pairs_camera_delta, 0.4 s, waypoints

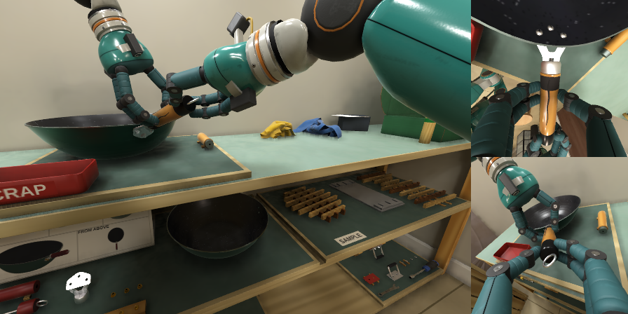R -80 -90 316, -75 14 65, 66 6 75, 18, tips 0 -20 145, 12 15 146, -12 16 146. L -153 -83 376, 39 87 29, 54 -47 70, 21, tips 0 19 145, 12 -19 146, -12 -19 146. Base. Camera 942, 0 -95 -30

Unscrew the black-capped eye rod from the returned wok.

R: position x=+5 y=+1 z=+2 rotation rx=+37.9 ry=-7.1 rz=-33.4 grip=-15 thumb thumb_x=+0 thumb_y=+36 thumb_z=-21 index index_x=+0 index_y=-27 index_z=-14 middle middle_x=+0 middle_y=-29 middle_z=-15 | L: position x=-1 y=+0 z=+0 rotation rx=-0.1 ry=+0.0 rz=+0.1 grip=-15 thumb thumb_x=+0 thumb_y=-36 thumb_z=-22 index index_x=+0 index_y=+29 index_z=-14 middle middle_x=+0 middle_y=+29 middle_z=-14 | base forward=+0 left=+0 turn_left=+0.0
